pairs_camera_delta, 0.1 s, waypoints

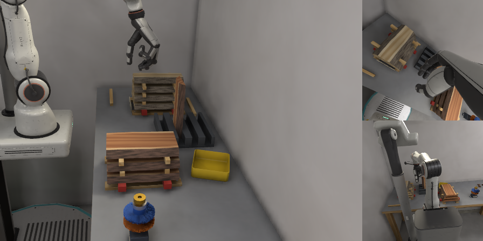R -190 -244 1498, -44 83 33, 88 33 35, 30, tips 21 41 177, 34 92 178, 9 92 178, -14 57 94, -30 56 85. Base. Camera 741, 8 -89 -44

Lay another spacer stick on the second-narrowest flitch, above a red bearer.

position x=-54 y=-25 z=+87 rotation rx=+1.8 ry=+3.0 rz=-6.0 grip=+1 thumb thumb_x=+0 thumb_y=+0 thumb_z=+0 index index_x=+0 index_y=+0 index_z=+0 middle middle_x=+0 middle_y=+0 middle_z=+0 ring ring_x=+0 ring_y=+0 ring_z=+0 little little_x=+0 little_y=+0 little_z=+0
